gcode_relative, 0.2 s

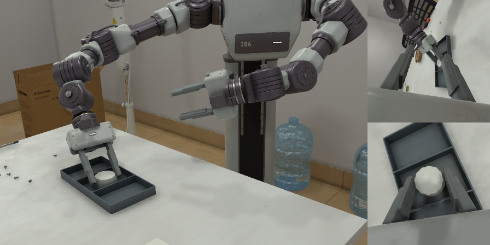R 618 -468 19, 57 35 -74, 52 -86 0, 53. L 531 -287 171, -23 -94 -25, -2 26 -96, 54. Camera 1524 -270 488, -94 0 -34, 1 100 -4

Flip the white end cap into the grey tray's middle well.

T1 G91 G1 X-0.2 Y0.4 Z0.2 A-0.2 B-0.2 C0.0 S63.6
